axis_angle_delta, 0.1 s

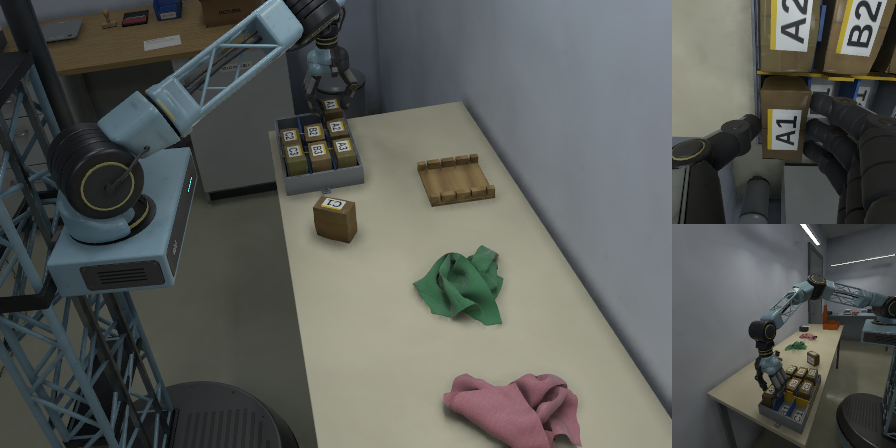R 472 715 104, -3 -1 -100, -99 -12 3, 48, tips 0 -37 176, 30 34 178, 0 34 178, -30 34 178. Camera 502 -1017 1019, -3 79 -61, 100 -4 -9

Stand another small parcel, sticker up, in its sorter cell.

position: 0.0 0.0 -0.6; rotation: 0.87 -0.50 -0.05 0.2; gripper: 3.3; thumb: 0.0 0.5 -0.1; index: 0.0 -0.3 -0.1; middle: 0.0 -0.3 -0.1; ring: 0.0 -0.3 -0.1
